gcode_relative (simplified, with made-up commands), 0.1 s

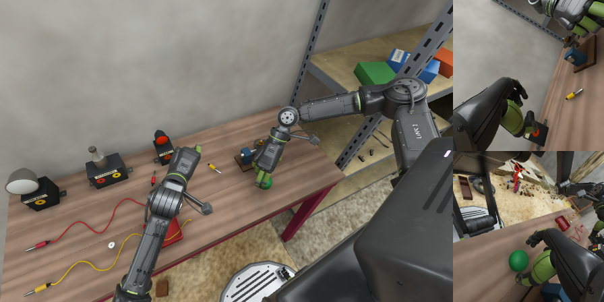R 389 -137 51, 0 0 -100, -44 90 0, 70, tips 14 4 124, 23 89 125, 7 89 125, -10 41 66, -21 39 59. L 530 87 128, 61 -17 -77, -43 75 -51, 16, tips 17 -25 107, 17 -69 108, 6 -43 75, -10 -40 66, -21 -39 59. Base. Camera 108 217 737, 51 -33 -79, -51 -86 2

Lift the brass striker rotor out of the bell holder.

T1 G91 G1 X3.0 Y-1.3 Z12.0 A0.0 B0.0 C-8.6 S69.5
